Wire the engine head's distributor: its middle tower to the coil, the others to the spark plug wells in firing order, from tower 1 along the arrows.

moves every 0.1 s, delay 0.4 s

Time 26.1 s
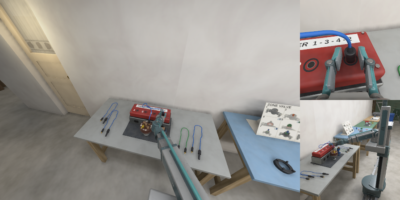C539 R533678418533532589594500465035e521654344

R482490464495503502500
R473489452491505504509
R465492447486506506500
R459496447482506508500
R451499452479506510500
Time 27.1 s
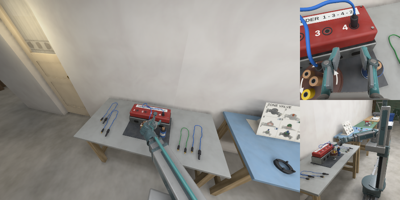C539 R515674391536556575590500456044e507640327

R429504508479492510500
R430505513480491509500
R431506516480490508500
R431507518481491508500
R432508519481491507500
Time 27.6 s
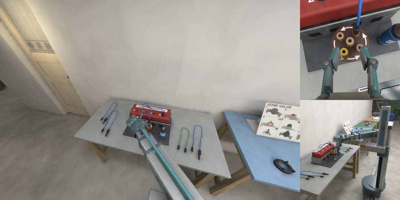C539 R486675384524583551591499459044e489629333

R434509519480491507500
R434511518480491506500
R434512518480492505500
R435516517481492505500
R436519517481492504500
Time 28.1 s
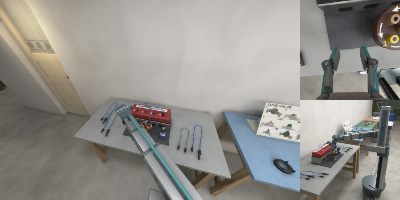C539 R456678391508596527596499472044e468624353

R438523517482492504500
R439525516482492503500
R440528515483492502500
R441529515484493502500
R446531513485493502500
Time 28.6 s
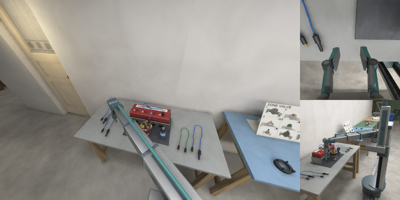C539 R427685398500600498599499485044e445627377

R454531511487494501500
R468527507491496501500
R481521503494498501500
R491512501
hold
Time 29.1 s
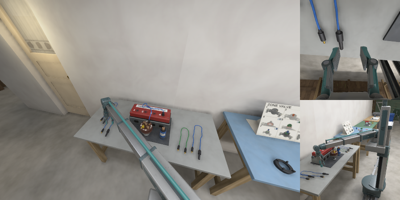C539 R401697404499596473600500496044e420639398

R499501500500500500500
hold
hold
R501511494500502500500
R501522488500503500500
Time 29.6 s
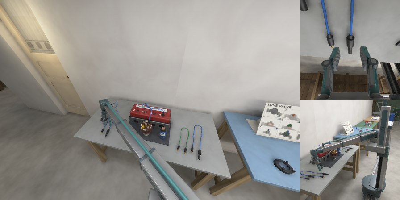C539 R394704405500594466600500499044e411648406

R501534483500504500500
R501538484500504500500
R501534488
R500525494500502500460
R500513498501501500460
R500505499500500500460
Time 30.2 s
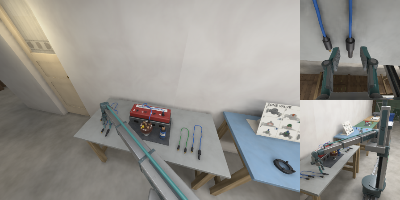C539 R394712401499594466600500496044e411654402

R500501500500500500460
hold
hold
hold
hold
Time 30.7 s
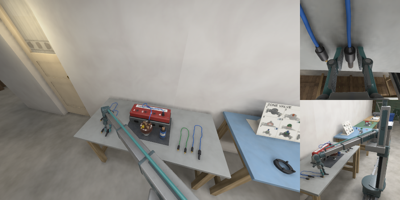C539 R395720398498594466600500494023e412663399

R501499500
R504492500502501500500
R509482501505502499500
R520469503511504499500
R531460506518506498500
R541456508523508497500
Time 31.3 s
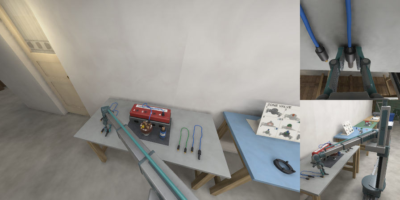C539 R395720399498594466600500494022e412663399

R546457508526509496500
R548458509527510494500
R550460509528510493500
R550460510528511492500
R551461509528511492500
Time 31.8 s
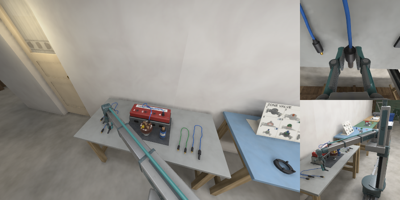C539 R404707401498599484599500487022e422649391

R551461509528510491500
R552462509527510490500
R552463510527510489500
R553464511527511488500
R555466511526511487500
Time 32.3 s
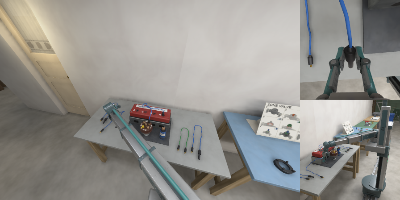C539 R426690405508596525596500471022e438634372

R557468512526511486500
R558472514525510486500
R559475516524510486500
R559481519521509486500
R559487523519509487500
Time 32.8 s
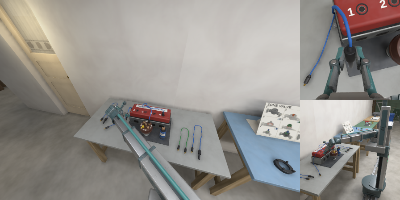C539 R449673410528576558590500456022e450630358

R553494526515507489500
R544499527511505492500
R531502523
R519502517503501498500
R509502509
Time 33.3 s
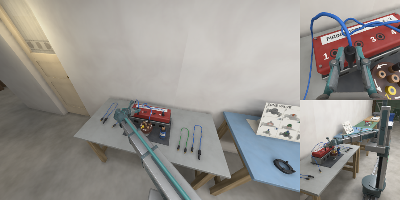C539 R475663418550545574583500444022e462636356

hold
hold
R500500500
hold
R500501500
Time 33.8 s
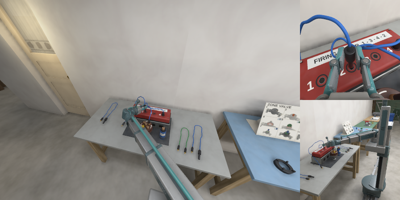C539 R488663427556534576580500440022e470642363

R500505500501500499500
R500509499502500498500
R500511499
R500511500
R500513500
R500515500
R500519500
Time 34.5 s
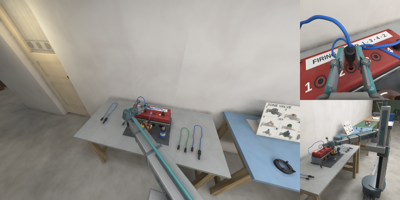C539 R489665427556532576580500440022e470644363

R500520500
R500523500
R500527500
R500527500
R500527500
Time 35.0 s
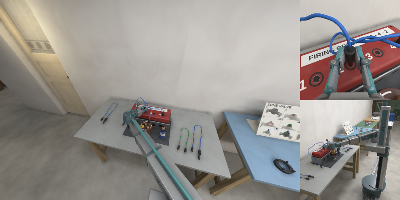C539 R489671427557531576580500440022e470650363

R500521500
R500514500
R500507500
R500503500
R500500500
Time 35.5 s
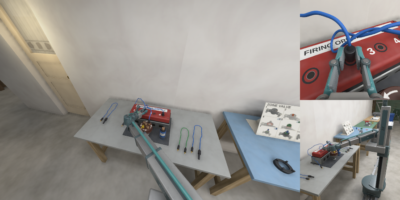C539 R488678428557529577581500441022e470657364

R500498500
R500497500
hold
hold
R499497499500500500513
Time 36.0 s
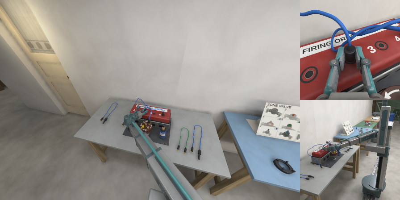C539 R489679427557530577580500441022e470657363

hold
hold
hold
hold
R501501500
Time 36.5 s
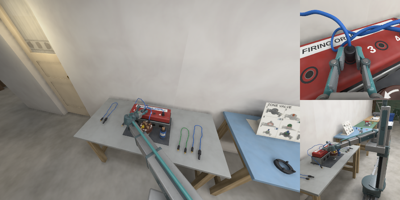C539 R489679427557531576580500440022e470656363

R497499497
R491496491499500501500
R479493485495499504500
R465492480488497509500
R455494482482496513505
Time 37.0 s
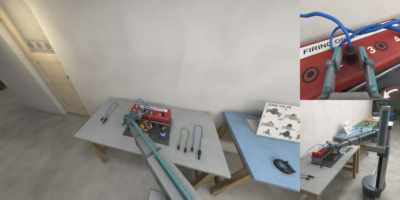C539 R489678427557531576580500440035e470655363

R452498487478495516500
R454502493476495517500
R456504498475495517500
R458505500474494517500
R459506502474494516500
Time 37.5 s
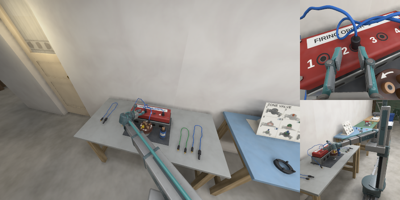C539 R478675421551545573582500443035e464647359

R461506503474494516500
R463507505474494515500
R466508508474495515500
R468510510473495515500
R470514511473495514500
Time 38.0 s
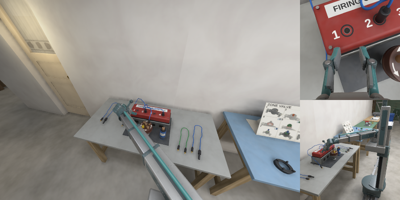C539 R459677419531579553586500449040e456631369

R473518512473494514500
R475526513473494513500
R476534513472494513500
R478540512474495511500
R481543510477495510500
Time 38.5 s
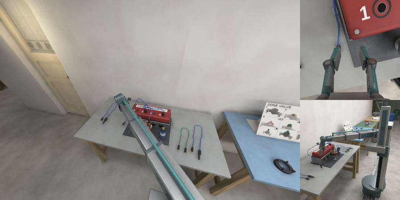C539 R444681422509598518590500457040e452625391

R487539506483496507500
R492530503489498505500
R496519500
hold
R500503499500500500500
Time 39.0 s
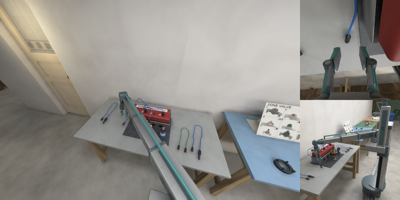C539 R433696427492597478594500465040e450639418

R500501500
hold
hold
hold
R499503498503502499500
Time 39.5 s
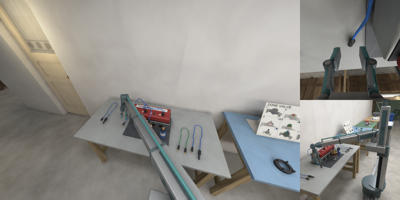C539 R431704428488594468594500466040e450648424

R498506495506504497500
R497511490511507495500
R496515488514510494500
R496519486516511493500
R497521487516511492500
R497523488514510492500
R498524491512509493500
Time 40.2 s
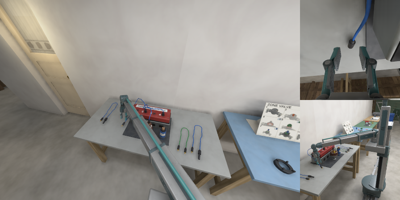C539 R431706426490596475593500463040e449649419

R499521495508506495500
R500516498505504497460
R501510500
hold
hold
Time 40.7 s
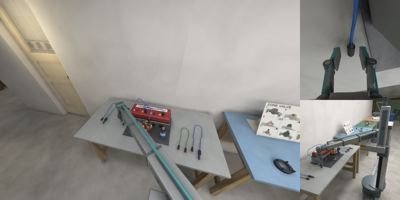C539 R429715421499600498586500448040e444655402

hold
hold
hold
hold
R500498500
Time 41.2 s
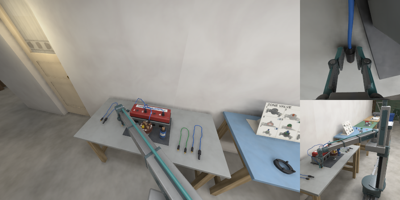C539 R429720420501600502584500445019e443659399

R500491499501500500500
R501480498502500499500
R506465494506499496500
R510452490511498492500
R517444485516497489500
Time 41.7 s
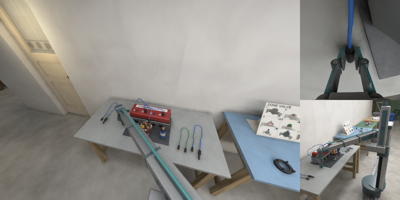C539 R430720420501600502584500445017e443659399

R522444482520496487500
R529447480522497486500
R533451478524497485500
R538454476524498485500
R541457475524499485500
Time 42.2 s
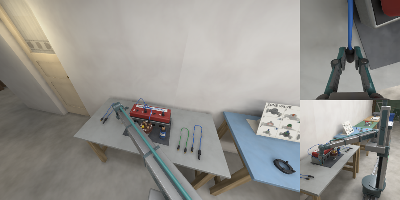C539 R433704417508599514585500447017e442646390

R544460475525499485500
R546462475525499485500
R548466476525499485500
R551470478525499486500
R555480481524500486500
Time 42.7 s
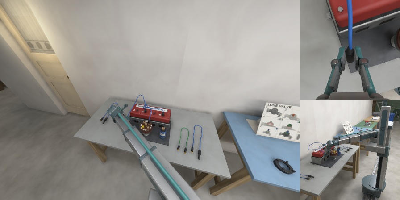C539 R448683408527584547587500450017e449634362

R558490485522500487500
R554504493518500490500
R545513500513500493500
R531517504508500495500
R517516505
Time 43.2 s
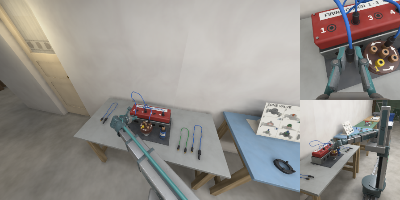C539 R470668398541554574588500452017e463636338

R507510503
hold
hold
R500501500
hold
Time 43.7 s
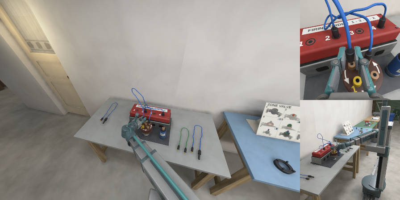C539 R487673397545534583588500452017e477649331

hold
hold
hold
hold
hold
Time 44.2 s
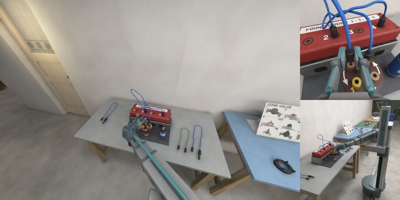C539 R488674398545534582588500452017e478650332

hold
hold
hold
hold
hold
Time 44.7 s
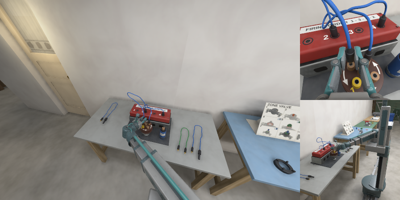C539 R488674398545534582588500452017e478650332

hold
hold
hold
hold
hold
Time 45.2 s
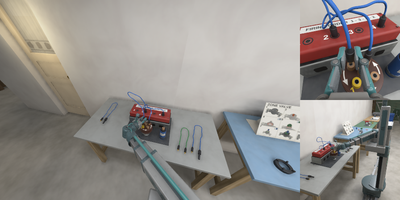C539 R488674398545534582588500452017e478650332

hold
R500503500501500500500
R500507500
R500510500
R500511500
R500512500
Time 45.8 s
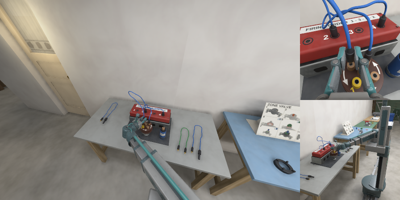C539 R488674398545534582588500452017e478650332

R500513500
R500516500500500500500
R500516500
R500514500
R500511500
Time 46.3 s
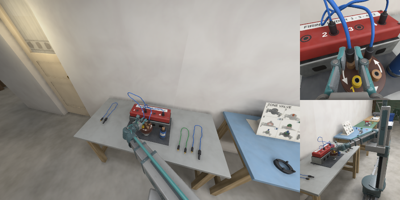C539 R488678398545533583588500452017e478654332

hold
hold
R500508500
R500505500
R500502500
